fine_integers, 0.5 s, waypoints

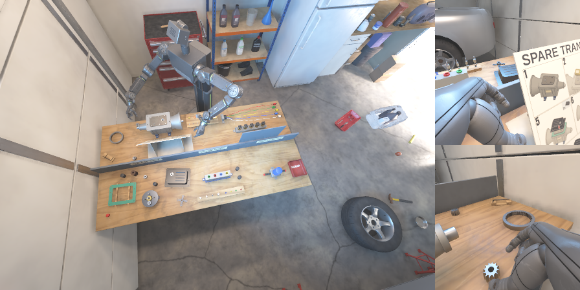R 645 -200 86, 11 65 -75, 99 -17 0, 30, tips 13 10 104, 12 69 105, 5 36 62, -8 34 55, -18 33 50. L 422 392 191, 42 -47 -78, -74 -67 0, 30, tips 13 -10 105, 12 -68 106, 5 -36 62, -8 -34 55, -18 -33 50. Base. Camera 787 891 1447, -31 -21 -93, -64 76 4
64485,-19974,8606,-19698,-16578,-7413,3002,1273,993,10433,1232,6881,10514,540,3629,6241,-821,3383,5536,-1823,3279,5013,42157,39184,19148,24906,-11085,8809,2953,1268,-1016,10451,1235,-6828,10567,549,-3629,6246,-792,-3415,5484,-1787,-3291,4976,0,0,0

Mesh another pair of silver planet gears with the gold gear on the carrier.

66640,-17171,3400,-19543,-16800,-7320,2993,1230,957,10404,1229,6823,10481,542,3630,6251,-822,3384,5543,-1808,3279,5020,42125,39183,19164,24905,-11094,8811,2886,1302,-1029,10449,1312,-6850,10565,551,-3630,6256,-797,-3424,5453,-1765,-3299,4928,8,-3,0
